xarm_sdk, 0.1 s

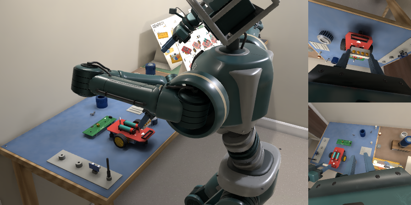R 392 -224 317, 62 28 -73, 42 -91 0, 26. L 318 43 117, 53 1 -85, -1 100 0, 53. Base. Camera -257 911 745, 47 -75 -47, -85 -52 0
right.set_servo_cartesian([391.7, -224.5, 317.5, 179.8, -42.7, 25.1])
right.set_gripper_position(197)
left.set_servo_cartesian([317.6, 43.0, 117.4, 179.8, 32.3, -179.6])
left.set_gripper_position(408)
base.move(0.0, 0.0, 0.0)

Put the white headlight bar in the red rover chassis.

right.set_servo_cartesian([391.6, -224.3, 317.7, 179.8, -42.8, 25.2])
left.set_servo_cartesian([315.5, 37.9, 93.7, 180.1, 32.2, -179.5])
left.set_gripper_position(335)
base.move(-0.1, -0.1, 0.0)
